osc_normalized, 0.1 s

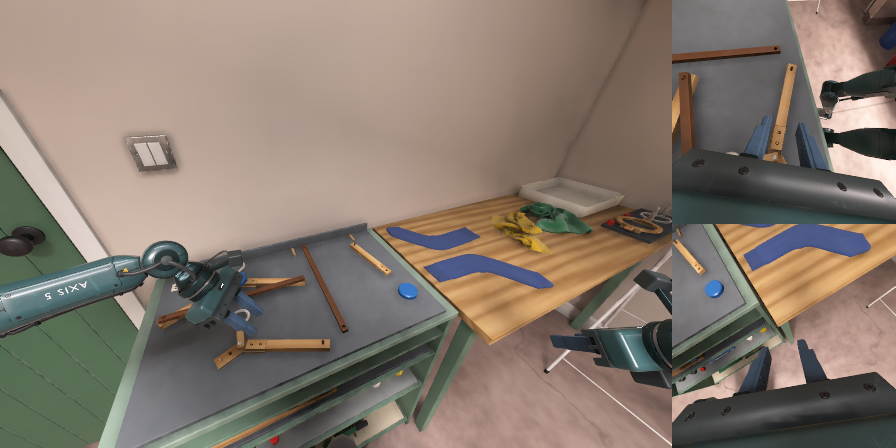R 361 -412 153, 58 5 -82, 8 -100 0, 38. L 417 185 114, 3 -57 -82, -100 -3 -1, 35. Base. Camera 119 2 536, 86 2 -52, 2 -100 0

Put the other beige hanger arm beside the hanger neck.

[0.000, 0.000, 0.000, 0.000, 0.000, 0.000, 0.32, 0.000, 0.000, 0.000, 0.000, 0.000, 0.000, 0.37, 0.000, 0.000, 0.000]
